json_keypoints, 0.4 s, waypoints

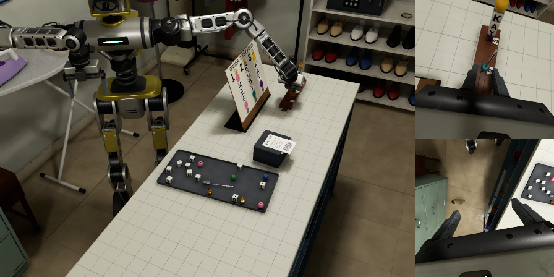R 357 -69 332, 0 0 -100, 0 100 0, 110. L -20 774 61, -55 31 -77, 50 87 0, 30. Base. Camera 1580 311 1113, -77 2 -64, 6 100 -4
{"right": {"points": [356.7, -69.0, 451.9, 356.7, -134.0, 331.9, 356.8, -4.0, 331.9]}, "left": {"points": [46.2, 736.5, 153.1, -8.0, 795.7, 60.6, -32.6, 752.7, 60.7]}, "base": [0.0, 0.0, 0.000]}

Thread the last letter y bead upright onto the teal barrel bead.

{"right": {"points": [356.6, -69.2, 451.9, 356.6, -134.2, 331.9, 356.7, -4.2, 331.9]}, "left": {"points": [119.9, 664.2, 175.8, 106.9, 707.8, 62.0, 74.0, 670.8, 62.4]}}
